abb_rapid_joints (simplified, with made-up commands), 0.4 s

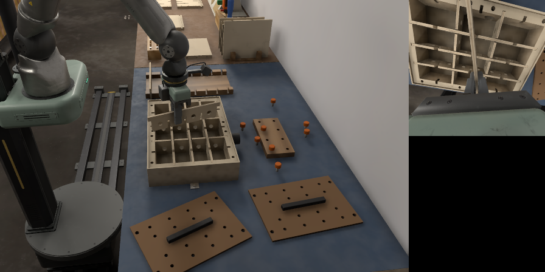R joints 37 28 8 112 -5 40 -41, 446 -242 874, 0 1 -100, 26 -97 0, 5. Torso joints 482. Base. Camera 397 -1096 1458, 12 79 -60, 99 -14 1
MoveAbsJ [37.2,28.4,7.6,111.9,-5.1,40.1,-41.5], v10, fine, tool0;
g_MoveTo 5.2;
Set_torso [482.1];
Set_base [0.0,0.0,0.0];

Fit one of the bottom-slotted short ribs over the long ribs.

MoveAbsJ [40.1,34.2,3.4,103.2,-2.4,42.2,-36.3], v200, fine, tool0;
g_MoveTo 0.3;
Set_base [0.0,0.2,0.0];
